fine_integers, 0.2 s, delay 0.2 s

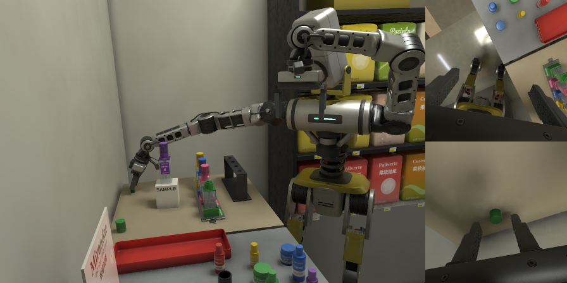R 300 -803 857, 20 -34 -92, 87 50 0, 46. L 403 -9 1237, 0 0 -100, 0 -100 0, 110. Base. Camera 1290 244 1395, -83 -51 -24, -51 86 -5
30048,-80265,85702,13899,24071,-2790,4650,40324,-920,123685,31410,2,0,11000,0,0,0

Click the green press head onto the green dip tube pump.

30387,-80712,84434,13947,24030,-2830,4650,40367,-952,123662,31414,3,-8,11000,2,0,3
